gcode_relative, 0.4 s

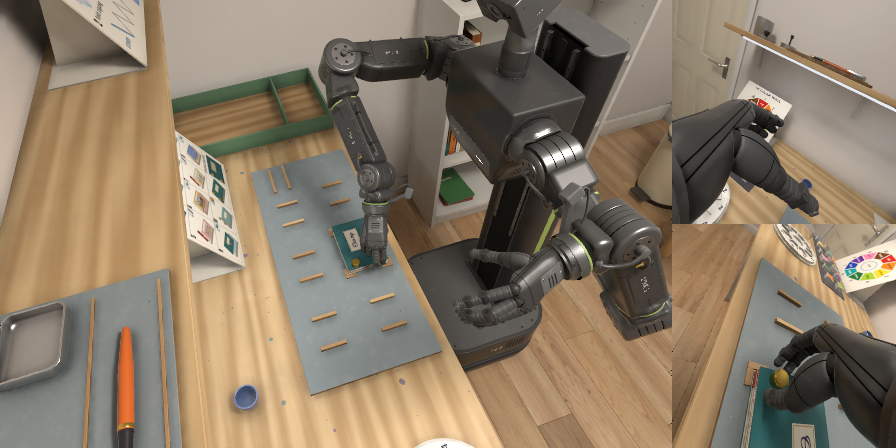R 402 119 41, 0 -3 -100, 38 92 -3, 26, tips 14 20 105, 20 59 106, 5 58 105, -8 34 55, -18 33 50. L 397 453 411, 72 -56 -41, -64 -76 -8, 81, tips 13 10 103, 18 -89 104, 3 -90 105, -11 -90 102, -24 -88 86. Base. Camera 637 735 946, -14 -63 -76, -95 30 -7

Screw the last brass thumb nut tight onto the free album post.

T1 G91 G1 X1.7 Y1.4 Z0.7 A0.1 B0.0 C26.9 S27.7
T2 G91 G1 X0.0 Y0.4 Z-0.2
